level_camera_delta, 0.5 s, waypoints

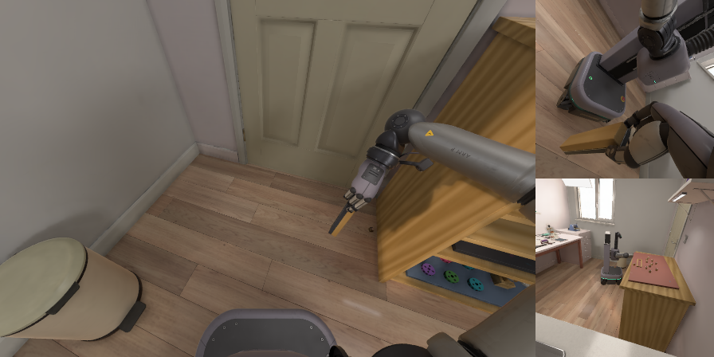R 211 391 267, -15 98 10, -56 0 -83, 17, tips 12 18 105, 12 57 105, 6 37 53, -8 36 47. Base. Head 0 48. Camera 937, 0 74 67, 100 0 0

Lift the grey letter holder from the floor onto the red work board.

R500366500500500500485t502517496i503485496m500500500r500500500 B500500500
